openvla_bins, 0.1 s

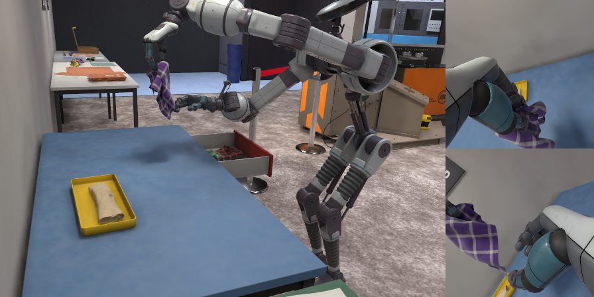R -162 -175 1610, -41 36 -84, -91 -17 38, 40, tips 21 28 153, 30 88 155, 6 88 155. L -263 -325 1492, -4 94 33, 69 -22 70, 0, tips 18 -44 154, 30 -62 155, 5 -64 154. Base. Camera 1433, 4 -94 -33

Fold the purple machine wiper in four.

128 128 128 128 128 128 85 128 128 128 128 128 128 128 128 128 128 128 128 128 128 128 0 128 128 128 128 128 128 128 128 128 128 128 128
